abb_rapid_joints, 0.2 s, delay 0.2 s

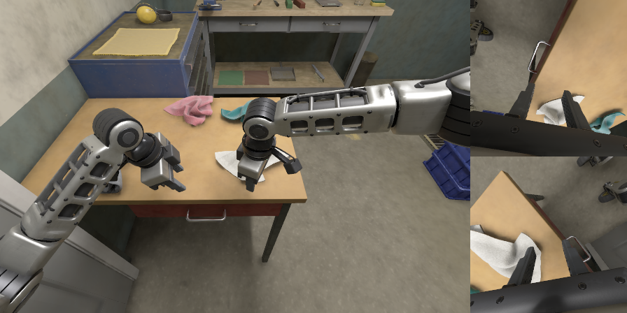R joints 84 21 -106 94 79 -72 13, 434 -51 898, 6 -1 -100, -90 44 -6, 45. L joints 23 27 -27 113 44 -99 -37, 426 141 916, 20 -26 -94, 96 24 14, 46. Torso joints 478. Base. Head 0 49. Camera 118 0 1348, 66 0 -75, 0 -100 0
T_ROB_R: MoveAbsJ [83.8,20.6,-105.9,94.1,78.6,-72.4,12.7], vmax, fine, tool0;
T_ROB_R: g_MoveTo 44.8;
T_ROB_L: MoveAbsJ [23.3,27.2,-27.2,113.2,43.5,-99.3,-37.1], vmax, fine, tool0;
T_ROB_L: g_MoveTo 46.3;
Set_torso [478.1];
Set_base [0.0,0.0,0.0];
Set_head [-0.1,48.8];

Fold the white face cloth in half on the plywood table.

T_ROB_R: MoveAbsJ [84.1,21.6,-107.1,95.2,75.2,-70.5,7.3], vmax, fine, tool0;
T_ROB_L: MoveAbsJ [29.3,26.4,-33.7,106.8,42.6,-94.8,-51.0], vmax, fine, tool0;
Set_base [0.2,0.1,0.0];
Set_head [-0.2,48.9];
